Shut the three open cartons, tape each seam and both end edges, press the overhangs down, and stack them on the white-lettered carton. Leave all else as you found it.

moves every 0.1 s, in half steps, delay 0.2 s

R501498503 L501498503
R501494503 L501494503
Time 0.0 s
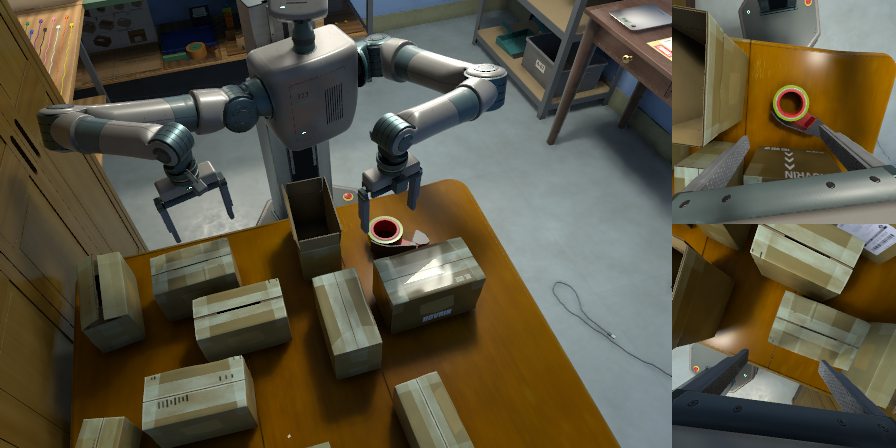C550 R409725440500600500414500449128e333672476 L522730447500600500586500550128e583676505

R501486503e501488498 L501486503e497490498
R501474503e501476498 L501474503e498478499
R501460503e501460498 L501460503e498464499
R501446503e503448499 L501448503e498454499
R501438503e502440501 L501438503e497446498
R501436503e502438501 L501436503e497444498
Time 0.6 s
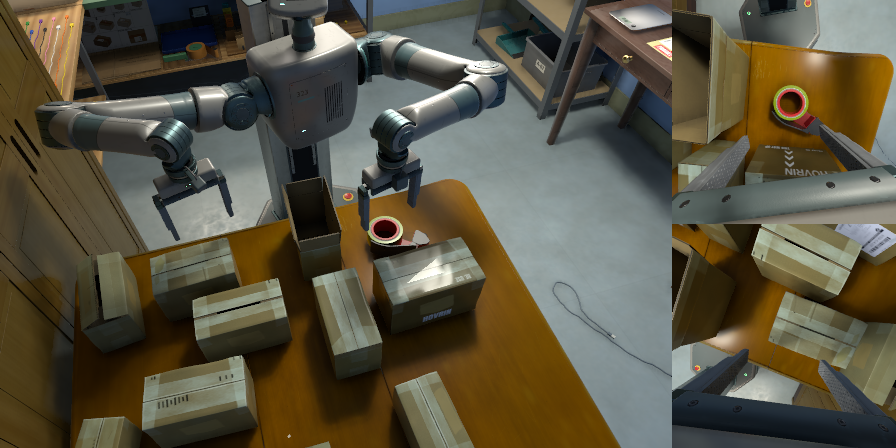C550 R409720440500600500414500449128e333667476 L522724447500600500586500550128e583671505

R501436503e503438499 L501436503e497442498
R501438503e501442498 L501440503e497444498
R501440503e501442498 L501440503e497446498
R501444503e501446498 L501444503e499448497
R501444503e501444498 L501444503e499448497
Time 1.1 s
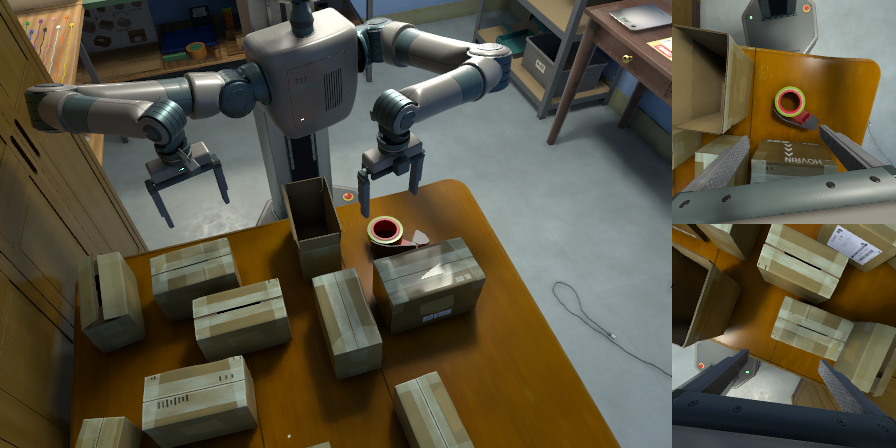C550 R409708440500600500414500449128e334655477 L522713447500600500586500550128e582659505

R501442503e501444498 L501444503e498446499
R500444504e501444498 L501446503e498448499
R500444504e501444498 L501444503e498448499
R500444504e501444498 L501444503e499448497
R501440503e501442498 L501440503e498444499
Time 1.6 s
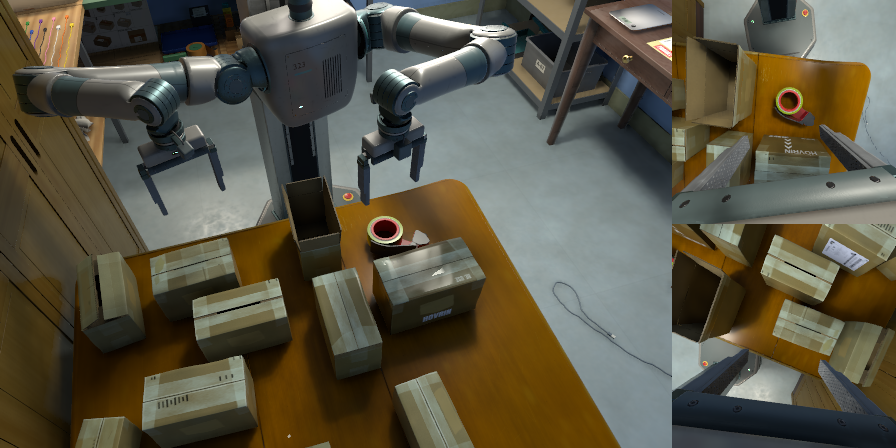C550 R409697440500600500414500449128e333643477 L522702447500600500586500550128e582648505

R501442503e501442498 L500442504e498446499
R501442503e501442498 L500442504e498446499
R501440503e501442498 L501442506e498446499
R501442503e501444498 L502444504e498446499
R501446503e502446497 L501446503e498448499
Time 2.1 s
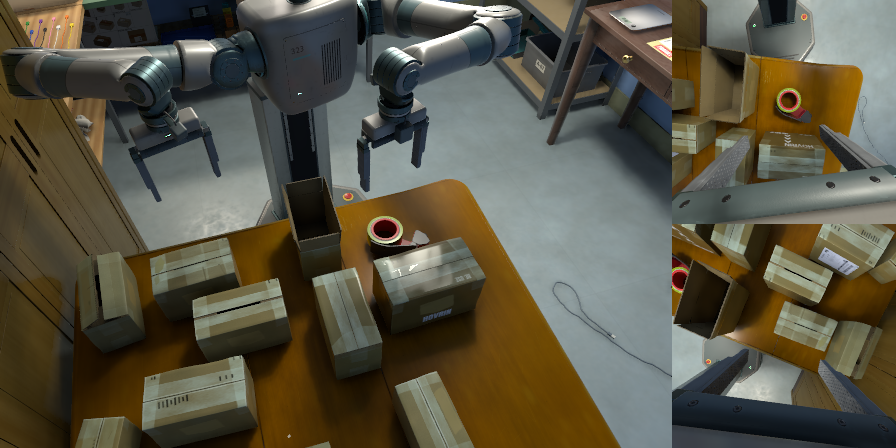C550 R409686440500600500414500449128e333632477 L522691447500600500586500550128e582636505

R501454503e500452496 L501452503e499452497
R501464503e500462496 L501464503e499462497
Re500476496 L501478503
R501488503
hold
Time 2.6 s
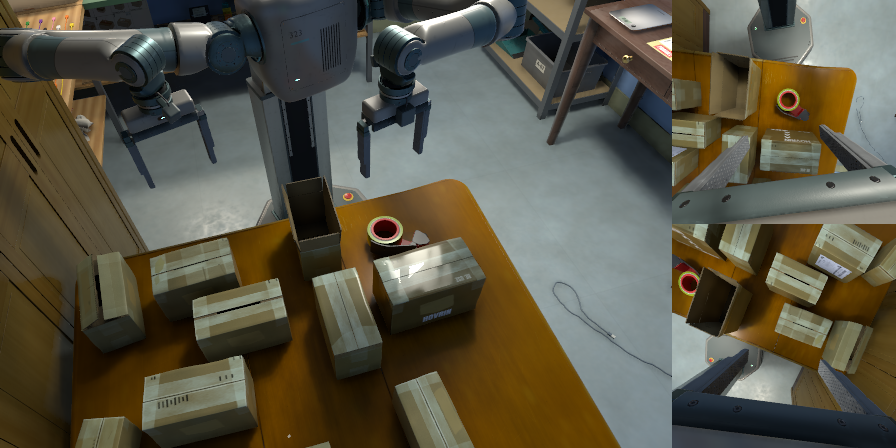C550 R409677440500600500414500449128e333623476 L522681447500600500586500550128e583627505

hold
R500496504
hold
hold
L503498502497494501497
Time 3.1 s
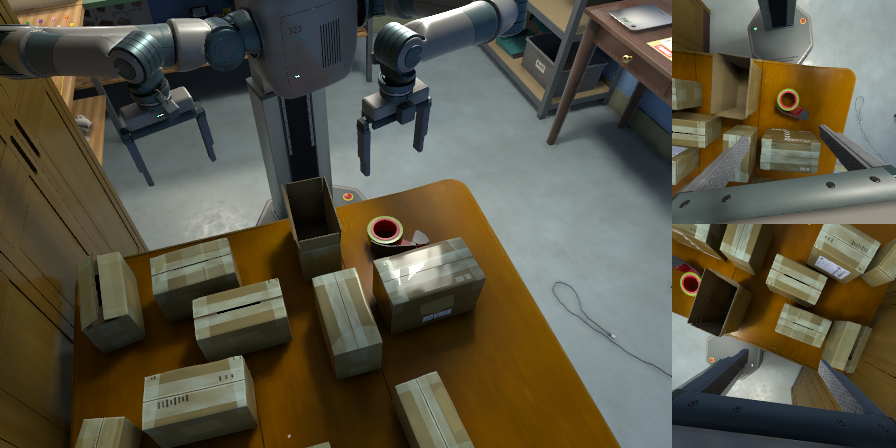C550 R409676440500600500414500449128e333623476 L522681447500600500586500550128e583627505

L506498501497486501488
L513498501494472501500
L518498497493458503488
L525500497491442504500
L529502495490430505487
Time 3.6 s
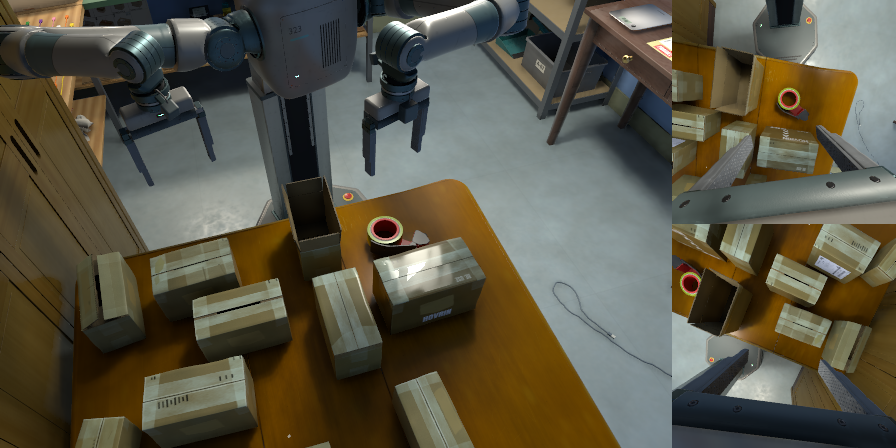C550 R409676440500600500414500449128e333623476 L523681447499600498579502561104e585626507

L534502495489424507500
L535502493489422510492
L532500494489428510500
L526500495492438509496
L520500498493454507500
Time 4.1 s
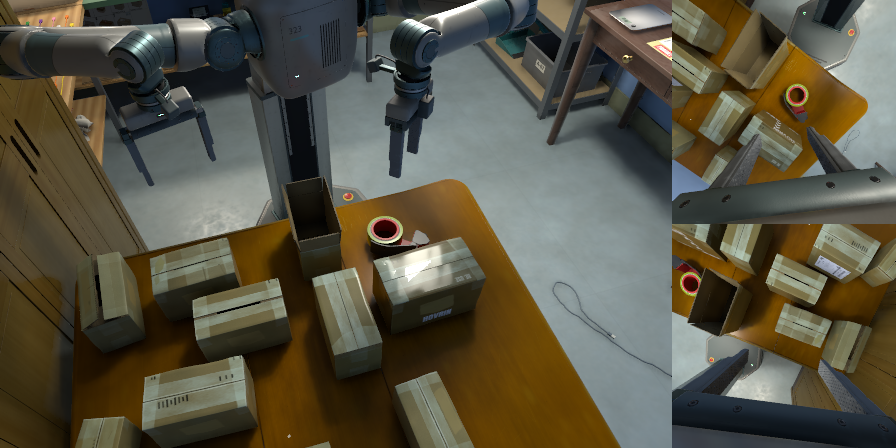C550 R409676440500600500414500449128e333623476 L530682445497599490539510591083e591626512

L514500500496468507500
L507498500498482503500
hold
hold
hold
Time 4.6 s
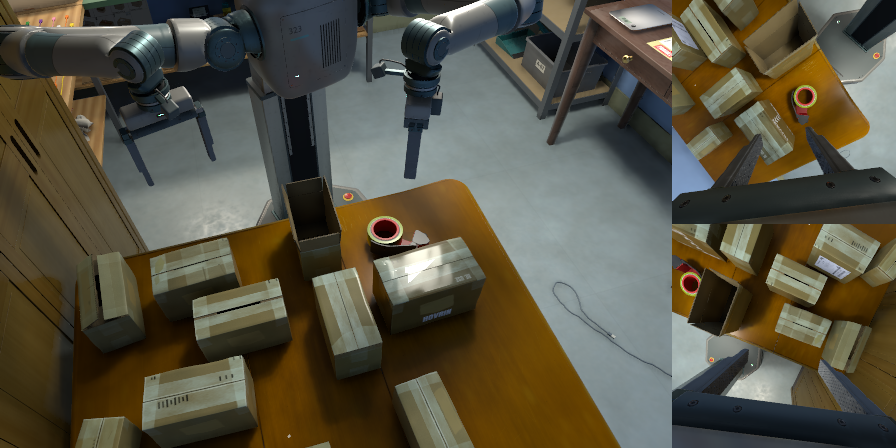C550 R409676440500600500414500449128e333623476 L532682444496599487517514598079e593626514

L501498506
hold
B500504497
L501498503 B502514489
B504529476
B507543465
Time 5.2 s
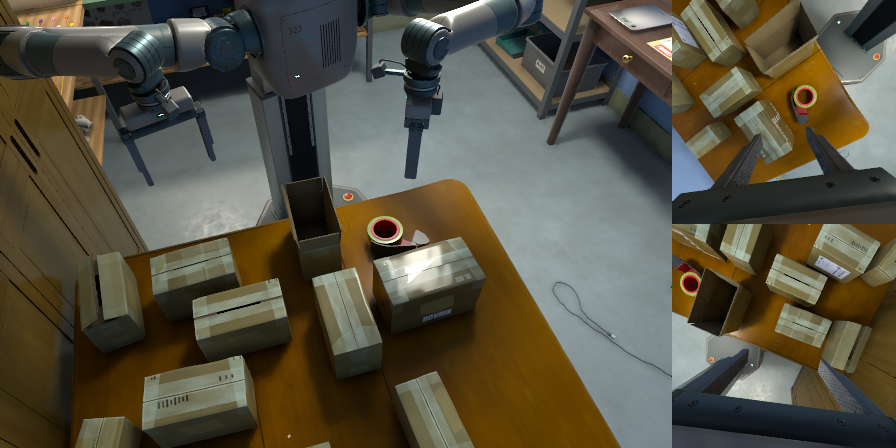C550 R408676441500600500413500450128e334623479 L532682444497599487517514598079e595626513

B508554456
B509560452
B509561450
B509557453
B508548460
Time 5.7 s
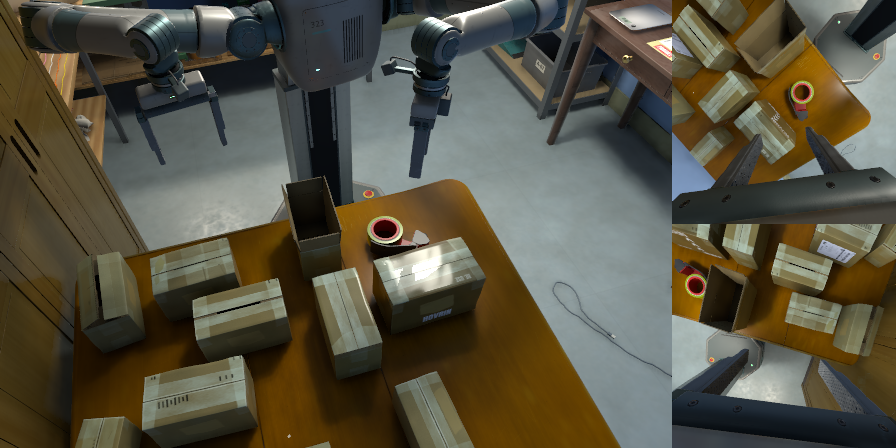C550 R415676461500600500407500464128e346623509 L538682444494599487532514594079e610626503

B506536470
B503522482
hold
hold
hold
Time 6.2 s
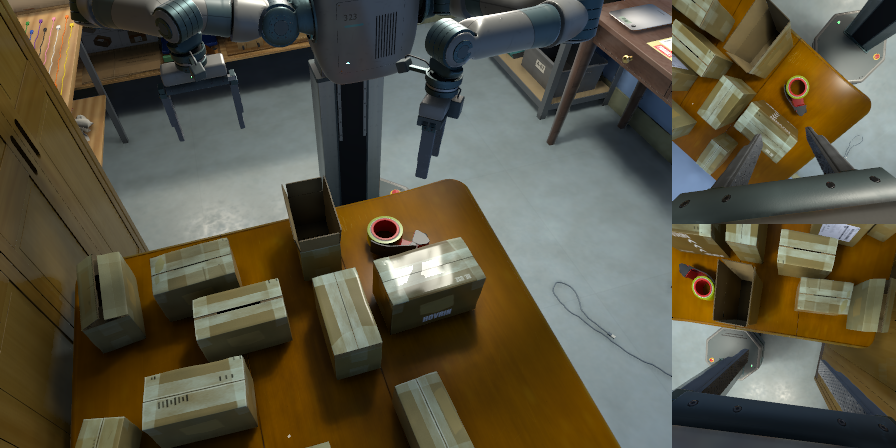C550 R421676472500600500404500473128e356624526 L541682444493599488541514590079e617626495

hold
hold
hold
hold
hold
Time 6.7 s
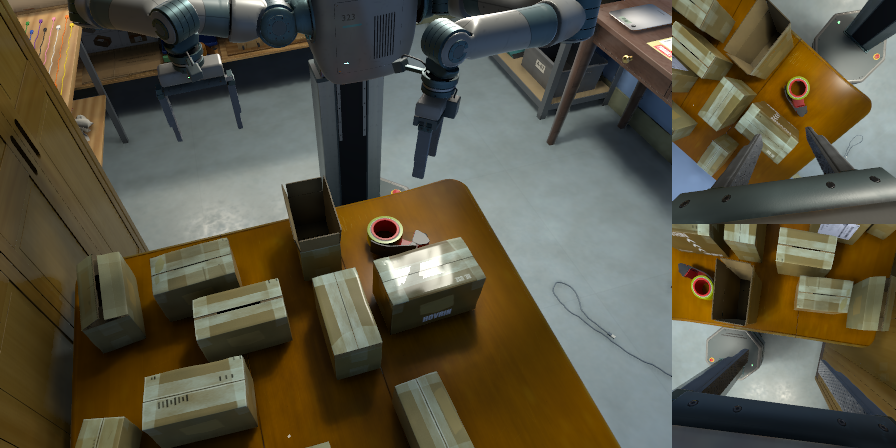C550 R419676472500600500404500473128e356623526 L540682443493599488541514590079e617626496

hold
hold
hold
hold
L501508503500498500500
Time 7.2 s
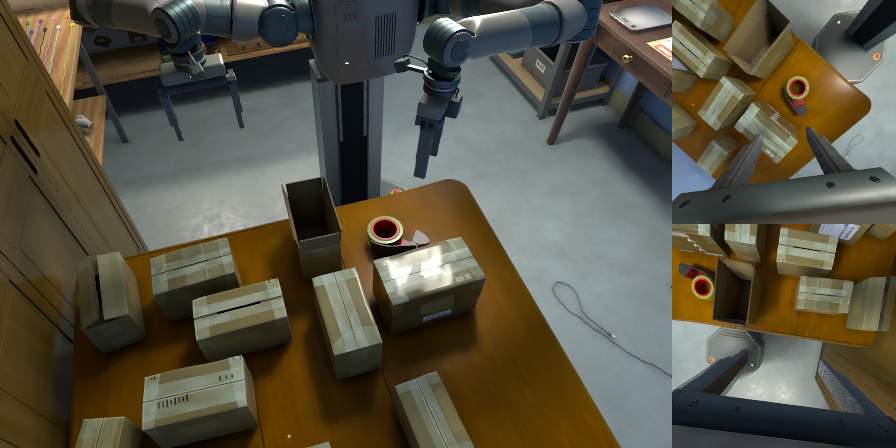C550 R419676472500600500404500473128e356623526 L540682444493599488541514590079e617626496

L498522503502494501500
L492546505503488499500
L492566505506484499500
L490592505508478498500
L487610506508472498500
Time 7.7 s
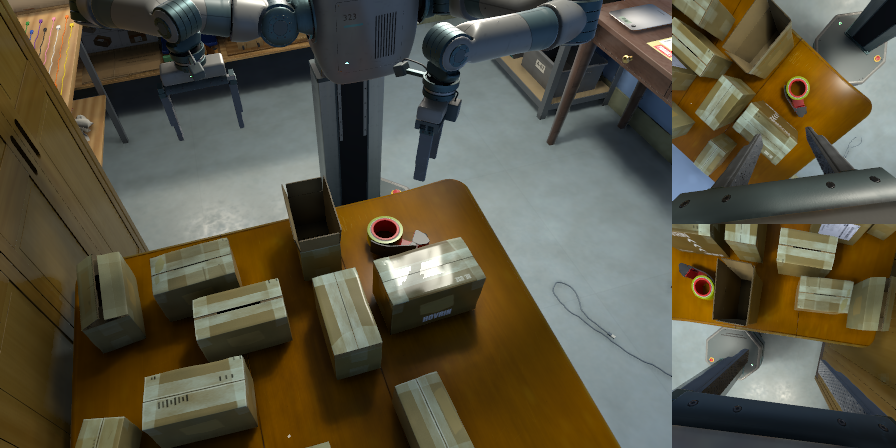C550 R420676472500600500404500473128e356623526 L540686444494599489538513592079e616629494

L484628507510468499500
L481636507508466498500
L481636507508466498500
L481632507509466496500
L484616507508470498500
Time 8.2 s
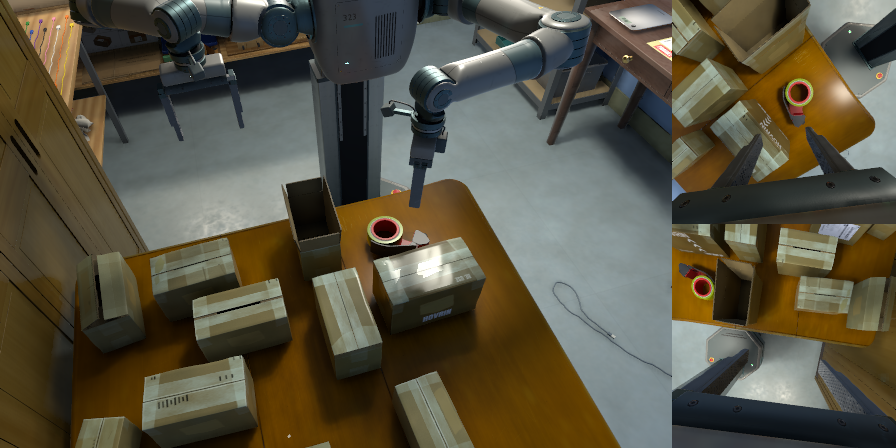C550 R420676472500600500404500473128e356623526 L536713444497600495516505599079e612643490

L487598506507474497500
L491572506504482498500
L494550506501488498500
L498528503
L498512503500496500500
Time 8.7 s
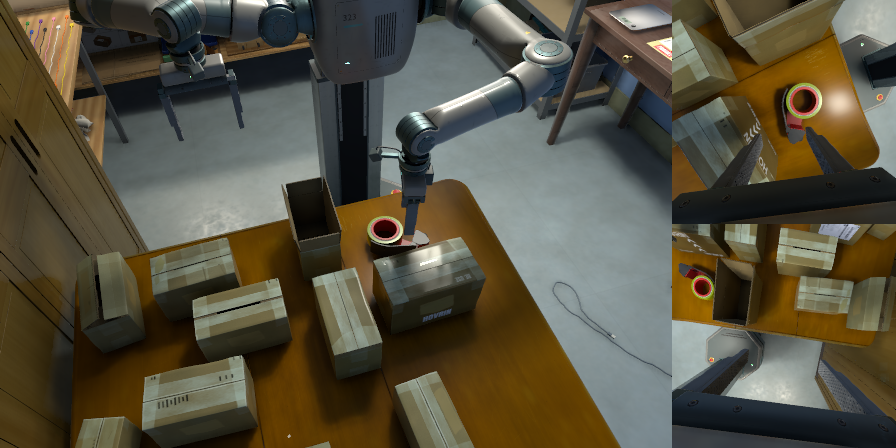C550 R420676472500600500404500473128e356623526 L533731445500600500500500600079e607654487

L501504503
hold
hold
hold
hold
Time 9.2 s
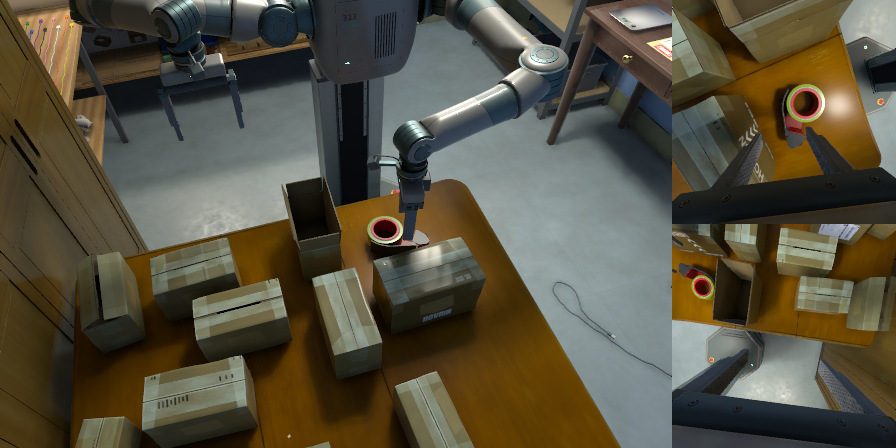C550 R420676472500600500404500473128e356623526 L533734445500600500497500600079e607655487

L502496504e498492499
L502494504
hold
L502496504
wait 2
L501508503500500500460
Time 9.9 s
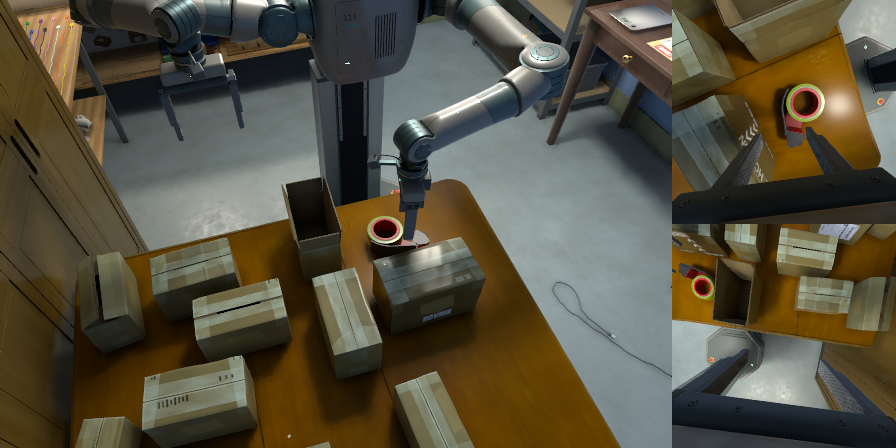C550 R420676472500600500404500473128e356623526 L533734446500600500497500600079e607654487

L501518503500500500460
L501534503500500500460
L501546503500500500469
L501556503
L501558503
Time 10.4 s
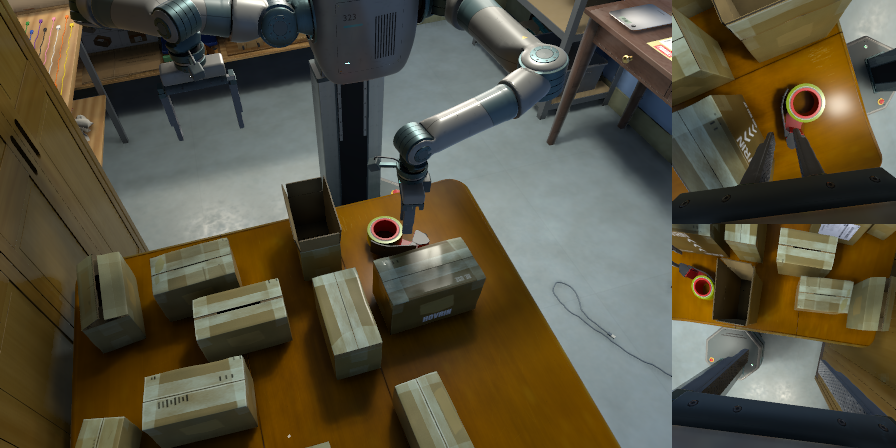C550 R420676472500600500404500473128e356623526 L533738446500600500497500600012e607657487

L501562503
L502562501
L503562502
L502562504
L501558503
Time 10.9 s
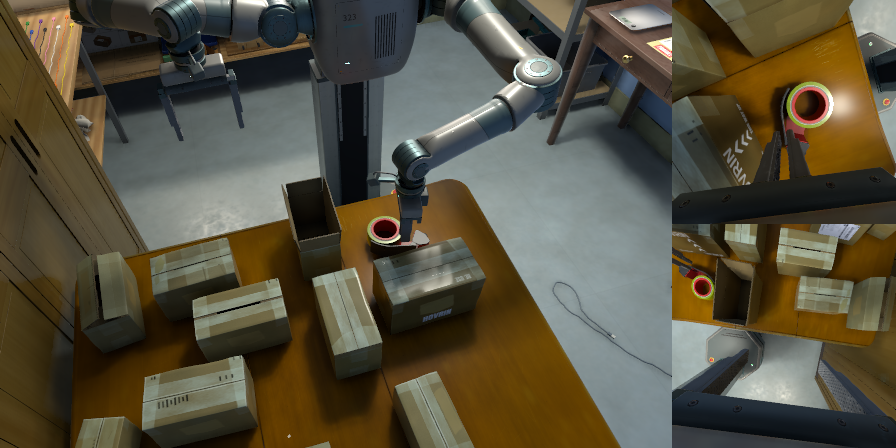C550 R420676472500600500404500473128e356623526 L533750446500600500497500600012e605665487

L501556503
L502548501
L501538503
L501522503
hold
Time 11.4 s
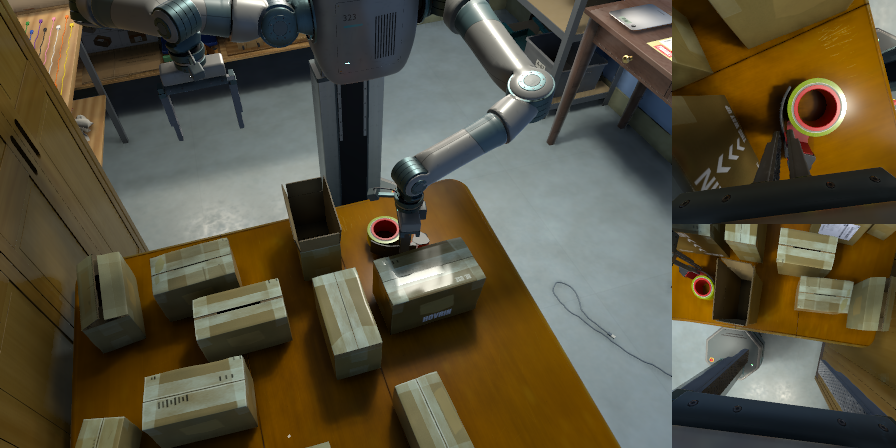C550 R420676472500600500404500473128e356623526 L533762446500600500497500600012e604671488

hold
L501500503499500502488
hold
hold
L501498503500500500500
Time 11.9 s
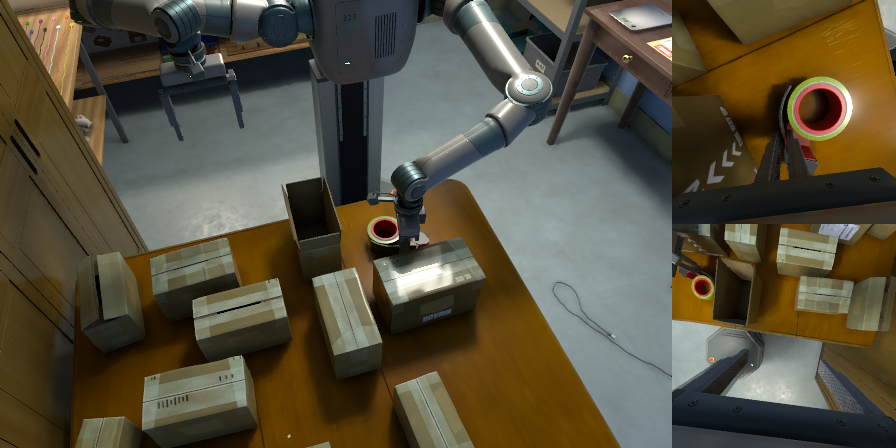C550 R420676472500600500404500473128e356623526 L533764446500600500497500600003e604672488

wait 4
R501500503
R501502503499502497500
R501504503
R501506503500504496500e496510502
R501508503501504494500e498506503
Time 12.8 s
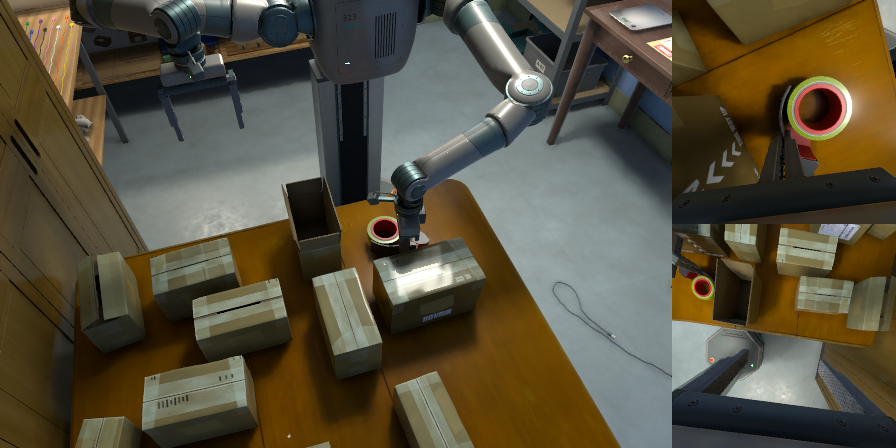C550 R420677472501600500403501474128e355625526 L533764446500600500497500600003e604672488

R502510504501506494500 L502498501
R503512502501506491500
R503516502501506491500e493528500
R506518501502506489500e492530502
R509520501502506489500e493530500
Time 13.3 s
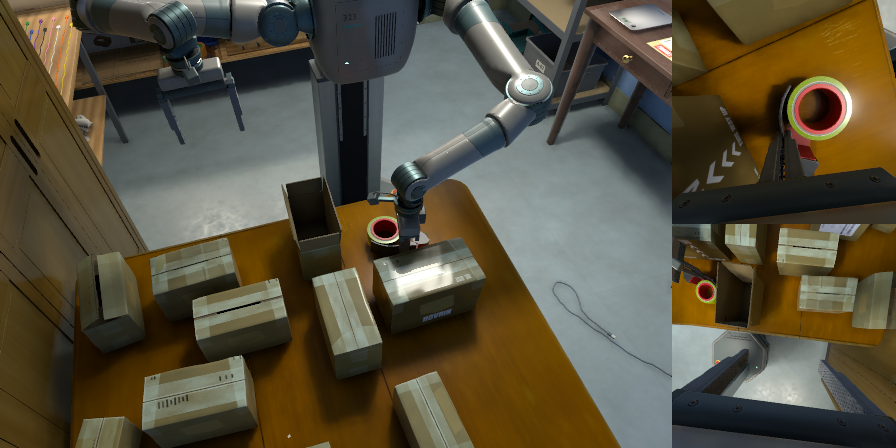C550 R420679471506600501403506477128e354629527 L533764446500600500497500600003e604672488

R511520502503508488500e494536499
R513522499503508488500
R515524498504506486500
R521526497504506486500e495546490
R525528497504506486500e495554485
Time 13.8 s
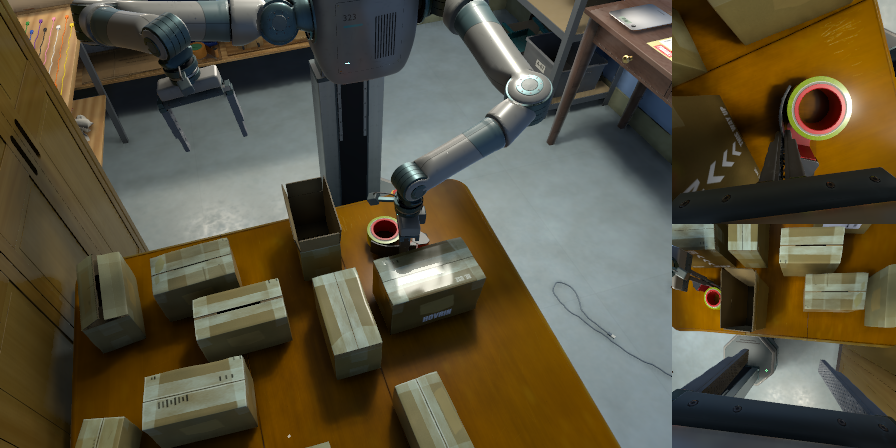C550 R422684471515599503403515482128e353636527 L533764446500600500497500600003e604672488

R531528496504506486500e498554480
R535528493504504486500e501554475
R540528492505502484500e502556471
R546528491505502484500e507560467
R551526490505500484500e509560463
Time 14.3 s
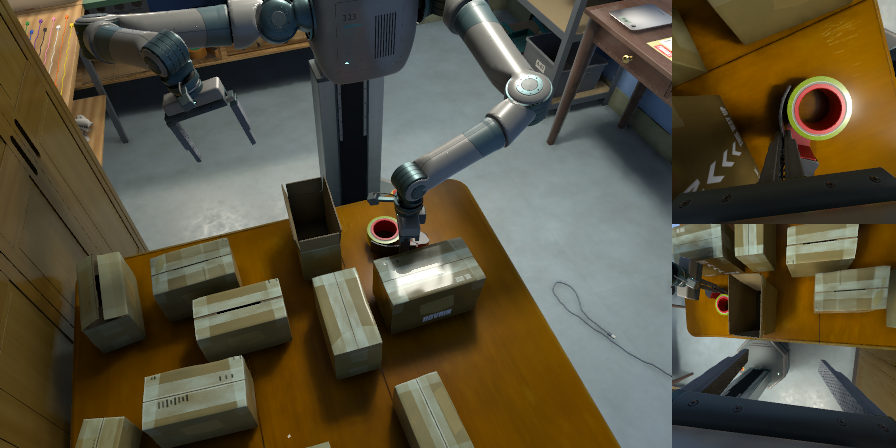C550 R428690469525597505404525486128e352645524 L533764446500600500497500600003e604672488

R554524489504500486500e515554457 Le497500498
R560522488504498486500e516550451
R564518488505496489500e521542447 Le497500498
R568516486505496489500e523536444
R570514487505494492500e530530436
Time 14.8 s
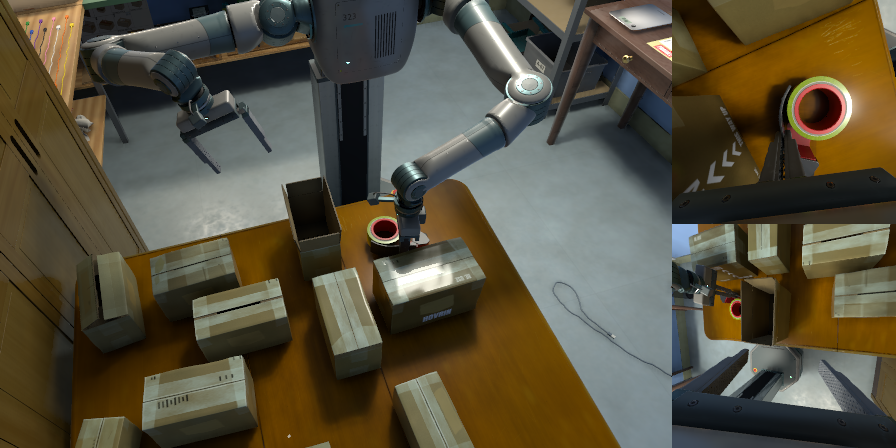C550 R438695466535593509407536487128e355655516 L533764446500600500497500600003e604672488

R574512487505494492500e535524432
R575510490503492495500e533514436
R574506492502492497500e535506437
R572502491501492498500e539498434
R569500491503492499500e540492436
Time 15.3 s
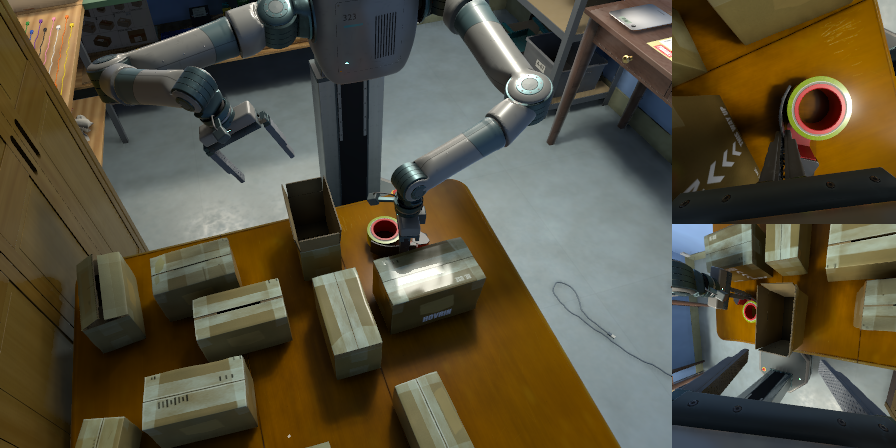C550 R454698463539591514410541484128e361660503 L533764446500600500497500600003e604672488

R566500492502492501500e542486437
R564496493500492504500e545478436
R561496493499492506500e546468437
R556494493497492508500e546462441 Le498500499
R551494494496492510500e547454447
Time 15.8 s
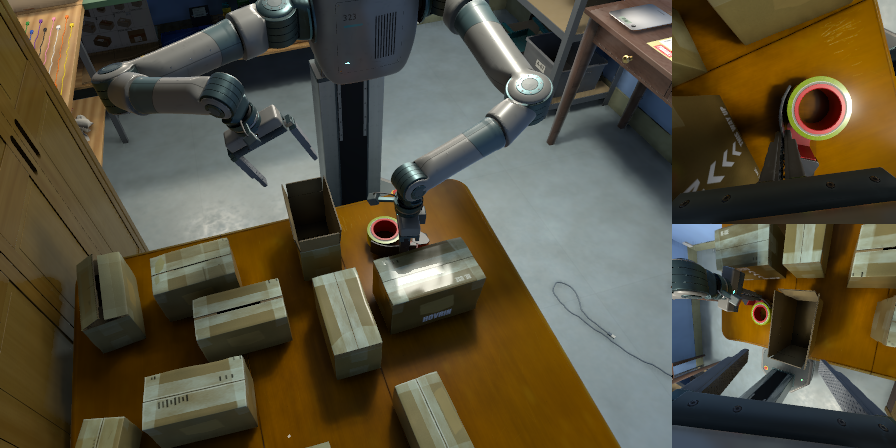C550 R466698461536592517410539479128e369656490 L533764446500600500497500600003e604672488

R544492494495494511500e547450451
R539490494494496513500e547448454
R533490492494496513500e543446461
R529490492494498513500e546440465
R522490490493498515500e542440470
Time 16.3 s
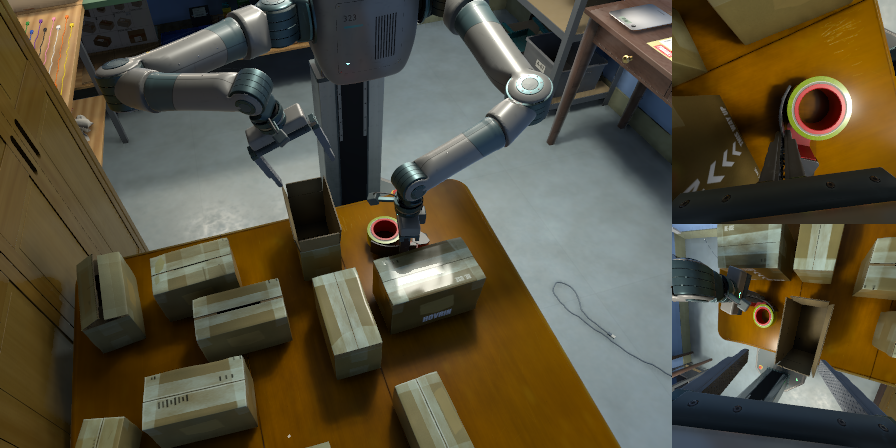C550 R474697459528595516409531474128e378646481 L533764446500600500497500600003e603671488

R516488489493500515500e541434476
R512488489492500516500e539436479
R507488488492500516500e536436485
R504486486490502515500e532438490
R501486487492502514500e530440493
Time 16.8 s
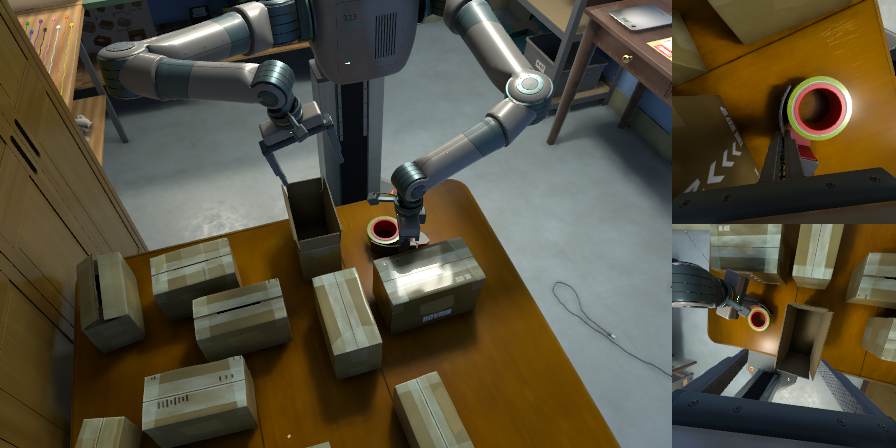C550 R478695456517598511406519473128e386633476 L533764446500600500497500600003e603671487

R499486487492504514500e528442496
R496486488492504514500e527446498
R493486489492504514500e526450500
R493486489493504512500e522454502
R492486490494504510500e520458503
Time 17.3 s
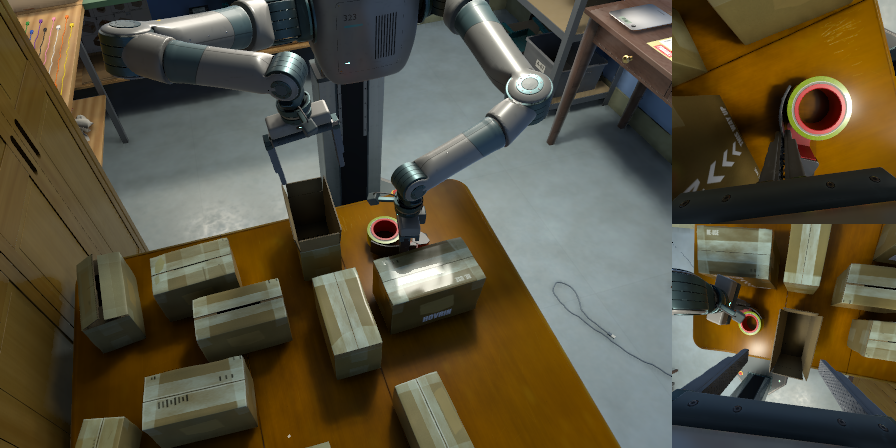C550 R477693453508599506404510474128e391622476 L533764446500600500497500600003e603671487

R492486490495504508500e517462503
R491488492495502508500e515468502
R493490493494502506500e512476503
R493490496494502506500e512480503
R497492498e511484502
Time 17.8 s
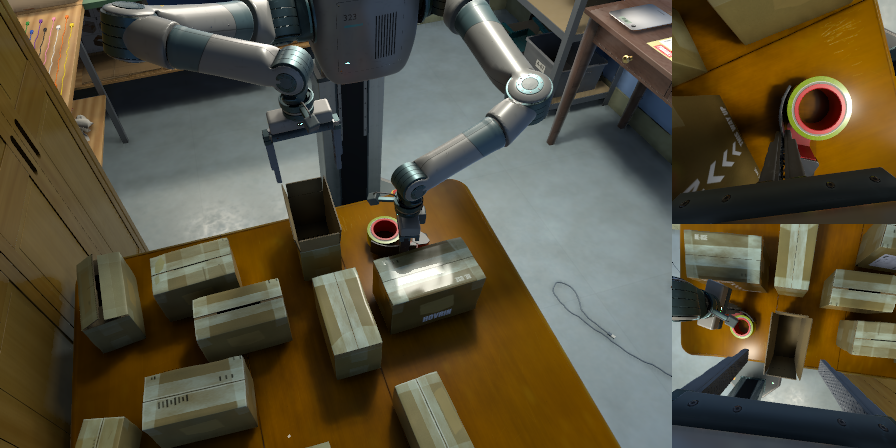C550 R475691450502600502403503476128e394614477 L533764446500600500497500600003e603671487

R498494499498502503500
hold
hold
hold
hold
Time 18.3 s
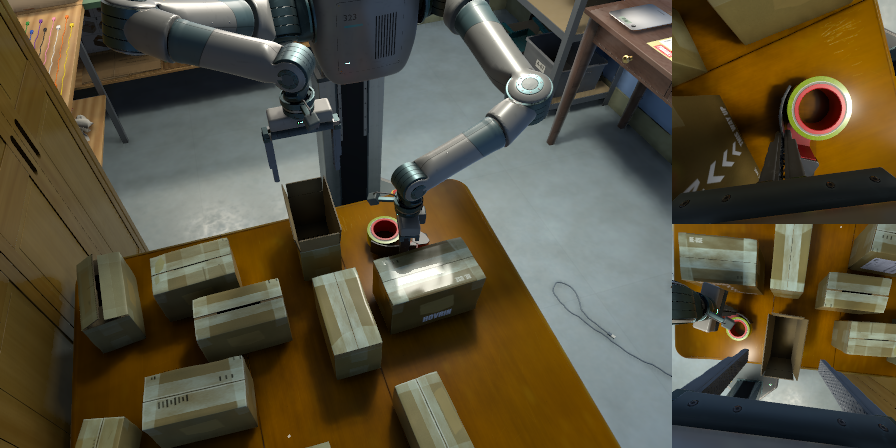C550 R474691450500600500403500477128e395612477 L533764446500600500497500600003e603671487

hold
R501496506
R503494507
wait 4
L499490502
L499480502
L499460502
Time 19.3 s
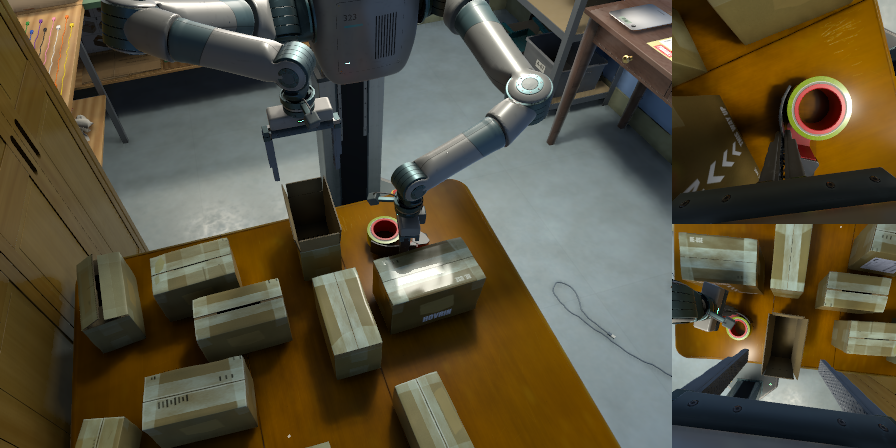C550 R475690450500600500403500477128e395611477 L533764446500600500497500600003e603671487

L499440502
L499414502
L501398503
L501384503
L502380504
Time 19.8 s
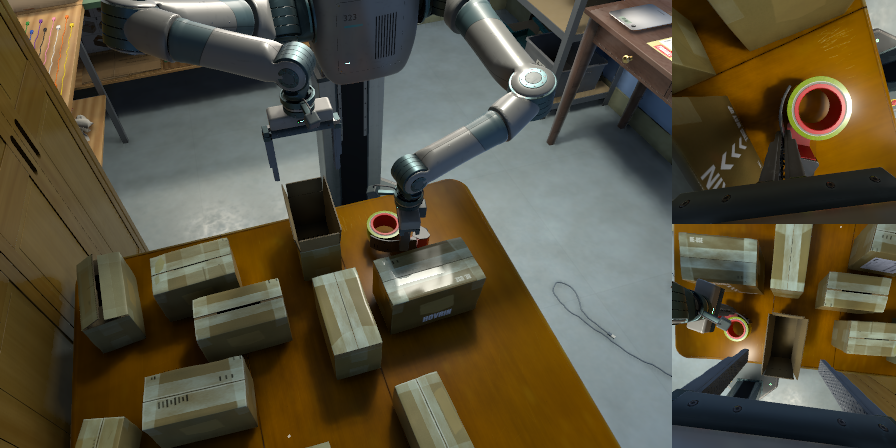C550 R475690450500600500403500477128e395611477 L533752445500600499497501600003e605664487

L501378503
L502382504
L501394503
L501410503
L501432503
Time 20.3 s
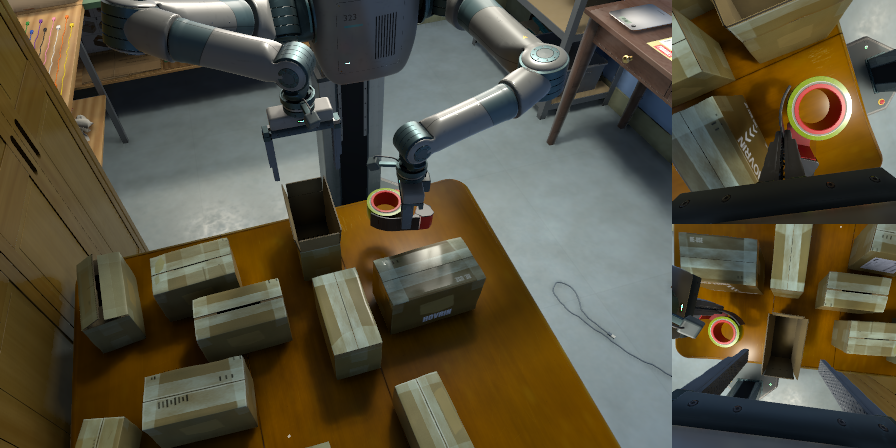C550 R475690450500600500403500477128e395611477 L533728445500600500497500600003e607650487

L501452503
L502472504
hold
hold
L501496503
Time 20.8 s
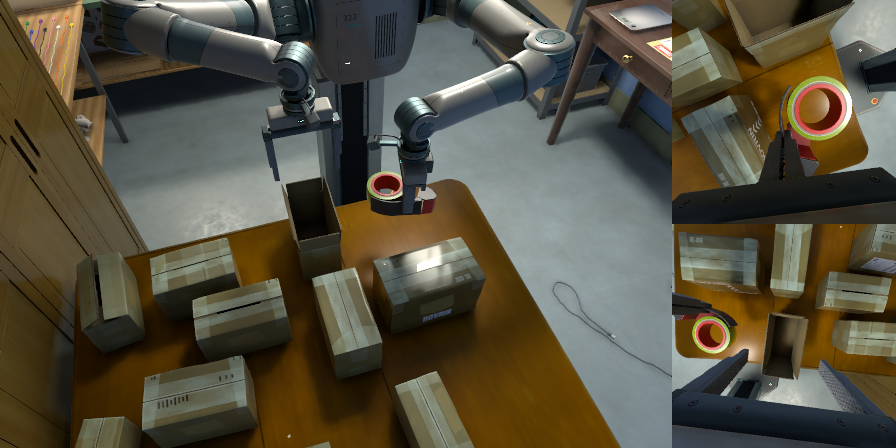C550 R475690450500600500403500477128e395611477 L533719446500600500497500600003e607645488

hold
R501498503
R501504503499500502500
R502514504498500503500
R504530505499500506500
R505546503496500510500
R505558503497500512500
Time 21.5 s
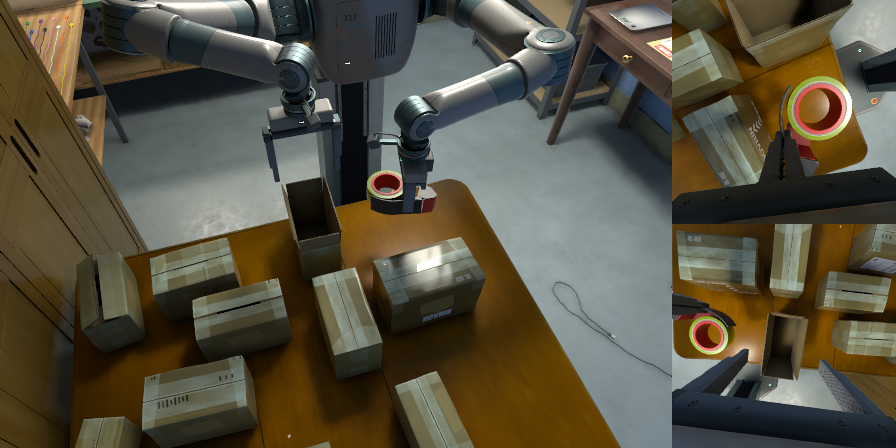C550 R475692450499600500403499477128e396612477 L533719445500600500497500600003e607645488

R507564504496500514500e542510467
R507566504496500514500e545510466
R507566504496500514500e547510466
R507566504496500514500
R507564504496500514500
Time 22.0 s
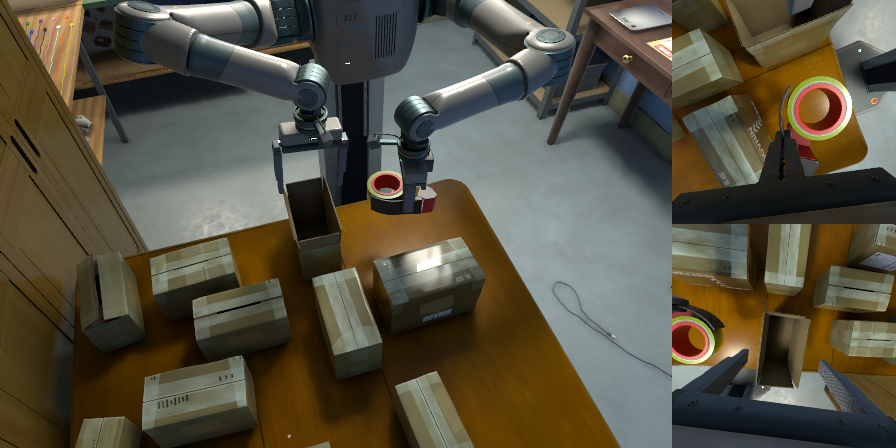C550 R476705450489599498403489477128e403614470 L533719445500600500497500600003e607645488

R505562503497500512500
R503558502496500510500
R501554503
R496544502
R492534502e495536490
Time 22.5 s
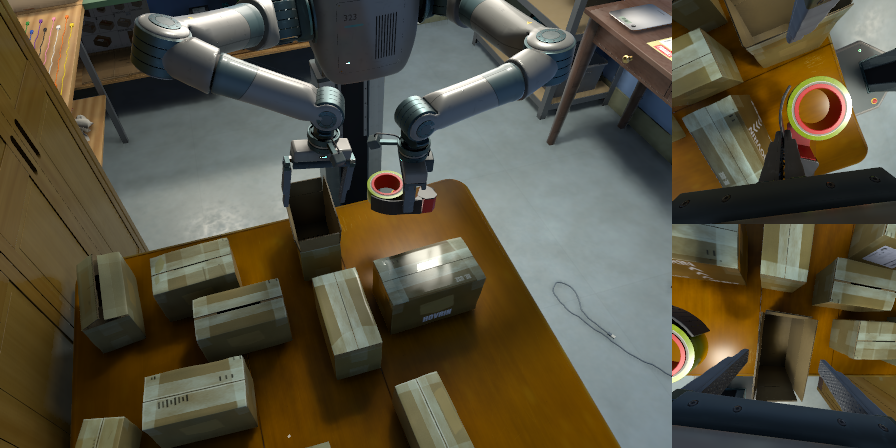C550 R476718450481598496404481478128e411618464 L533719445500600500497500600003e607645488

R484524499e482538496
R480522497501500498500e472540499
R482524498500500496500
R488536500503500492500
R497548501501500487500
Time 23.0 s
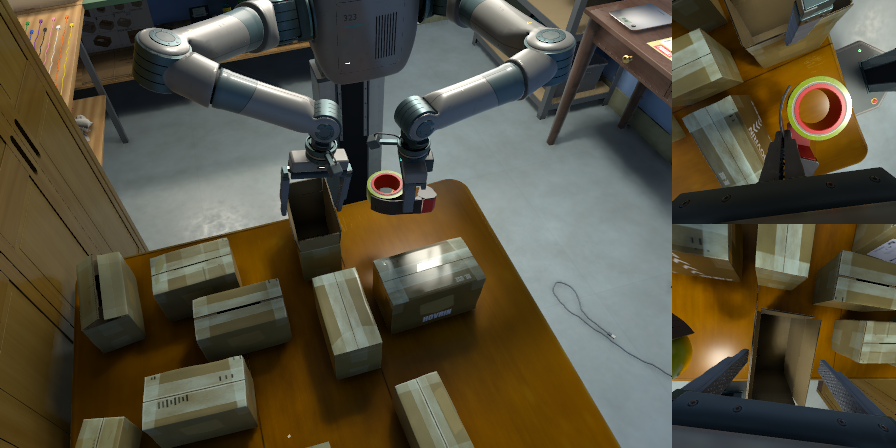C550 R473724450482598496404482478128e408625464 L533719445500600500497500600003e607645488

R505560503504500482500
R510566504504500479500
R508564505504500479500
R508554505504500482500
R507536504503500488500
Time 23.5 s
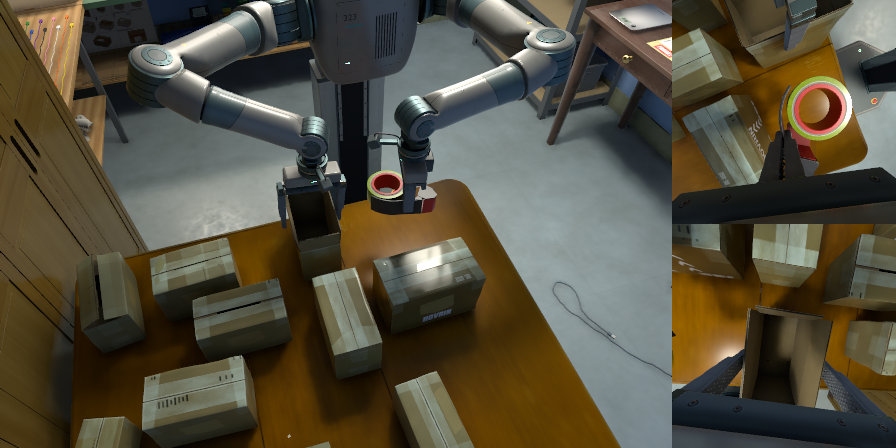C550 R474737450495600499403495477128e401635465 L533719445500600500497500600003e607645488

R505518503
hold
R502500504499500497500
R501498503498500499474
R501498503
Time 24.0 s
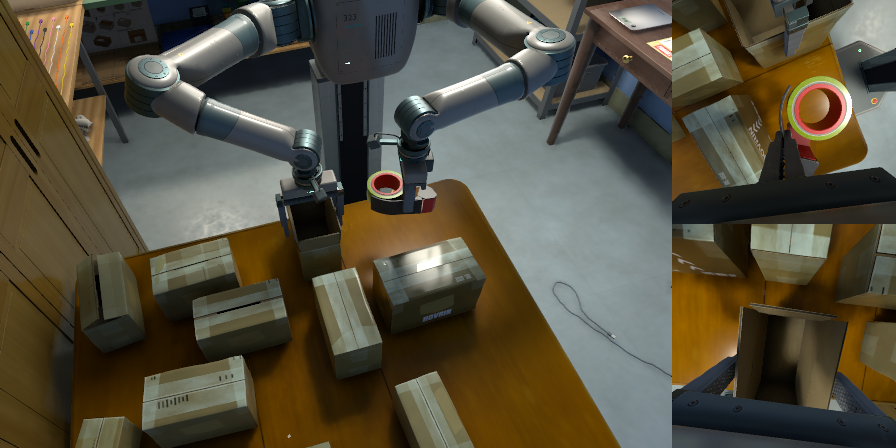C550 R474741450499600500403499477128e399639465 L533719445500600500497500600003e607645488

R501498503500500500500
hold
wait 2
R503492502 L507496504500500504500
R505488503 L516494505499502509500
R517480506e516486493 L529494506500506519500
